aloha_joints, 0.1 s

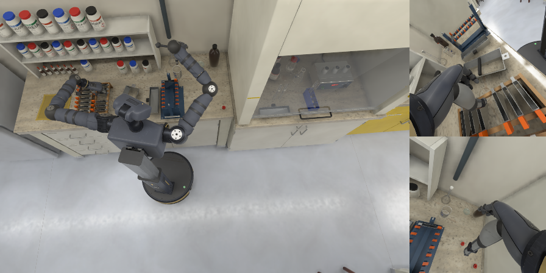R joints 106 28 -69 85 -109 98 -128, 599 -119 479, 0 0 -100, 100 0 0, 96, tips 15 -12 123, 21 106 124, 4 106 125, -13 107 122, -28 104 102. L joints 43 93 -58 91 131 -69 -89, 388 479 159, 0 0 -100, -26 97 0, 27, tips 15 -17 125, 15 -76 125, 7 -43 74, -10 -40 66, -22 -39 59. Torso joints 838. Base. Camera -382 -475 1690, 35 7 -93, 18 -98 -1
[0.746, 1.627, -1.019, 1.591, 2.284, -1.210, -1.554, 0.28, 0.015, -0.017, 0.125, 0.015, -0.076, 0.125, 0.007, -0.043, 0.074, -0.010, -0.040, 0.066, -0.022, -0.039, 0.059, 1.858, 0.495, -1.213, 1.486, -1.901, 1.717, -2.231, 1.00, 0.015, -0.012, 0.123, 0.021, 0.106, 0.124, 0.004, 0.106, 0.125, -0.013, 0.107, 0.122, -0.028, 0.104, 0.102, 0.838, 0.000, 0.000, 0.000]

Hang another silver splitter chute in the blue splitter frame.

[0.717, 1.661, -1.054, 1.449, 2.358, -1.283, -1.730, 0.29, 0.015, -0.017, 0.125, 0.015, -0.077, 0.125, 0.007, -0.043, 0.074, -0.010, -0.040, 0.065, -0.021, -0.039, 0.059, 1.858, 0.494, -1.213, 1.485, -1.902, 1.716, -2.232, 1.00, 0.015, -0.012, 0.123, 0.021, 0.106, 0.124, 0.004, 0.106, 0.125, -0.013, 0.107, 0.122, -0.028, 0.104, 0.102, 0.838, 0.000, 0.000, 0.000]
